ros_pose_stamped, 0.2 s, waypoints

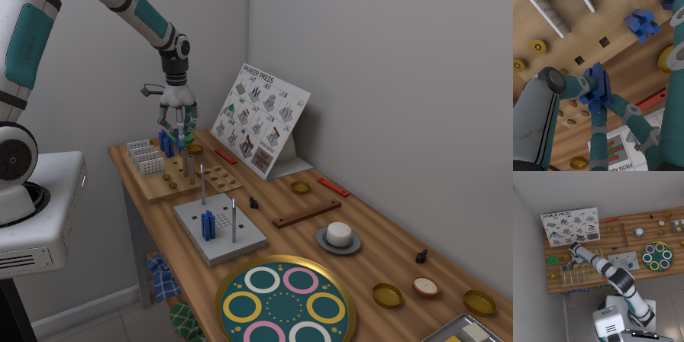R 403 437 960, 0 0 -100, 96 27 0, 20, tips 0 -20 146, 98 -32 141, 10 14 147, -9 14 147, -98 -32 141. Base. Camera 340 -638 1416, 24 84 -49, 96 -26 3
pose: {position: {x: 0.4031, y: 0.4373, z: 0.9604}, orientation: {x: 0.606, y: 0.796, z: 0.003, w: 0.001}}
gripper: {position: 0.0204}
thumb: {thumb_x: 0.0000, thumb_y: -0.0204, thumb_z: 0.1465}
index: {index_x: 0.0977, index_y: -0.0318, index_z: 0.1411}
middle: {middle_x: 0.0099, middle_y: 0.0144, middle_z: 0.1466}
ring: {ring_x: -0.0094, ring_y: 0.0140, ring_z: 0.1468}
little: {little_x: -0.0976, little_y: -0.0316, little_z: 0.1412}
base: {forward: 0.0000, left: 0.0000, turn_left: 0.000}

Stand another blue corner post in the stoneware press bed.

pose: {position: {x: 0.4252, y: 0.4174, z: 0.9690}, orientation: {x: 0.605, y: 0.796, z: 0.003, w: 0.002}}
gripper: {position: 0.0058}
thumb: {thumb_x: 0.0000, thumb_y: -0.0078, thumb_z: 0.1397}
index: {index_x: 0.0942, index_y: -0.0303, index_z: 0.1430}
middle: {middle_x: 0.0045, middle_y: 0.0045, middle_z: 0.1409}
ring: {ring_x: -0.0034, ring_y: 0.0039, ring_z: 0.1406}
little: {little_x: -0.0941, little_y: -0.0301, little_z: 0.1431}
base: {forward: 0.0000, left: -0.0001, turn_left: 0.000}
